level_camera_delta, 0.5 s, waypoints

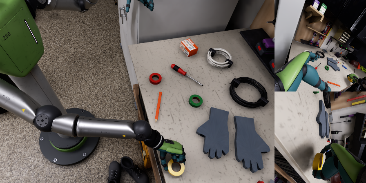R 159 819 197, 21 75 -62, 95 -2 30, 37, tips 16 10 124, 15 81 125, 6 43 64, -10 41 57, -22 41 52. L 17 564 847, 18 38 -91, -98 8 -17, 96, tips 15 12 123, 21 -106 124, 4 -106 125, -13 -107 122, -28 -104 102. Camera 864, 1 83 55, 100 -1 0

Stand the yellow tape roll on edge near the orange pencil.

R496488549538510502485t501516499i501485498m500501498r499501499l500500500 L500500500
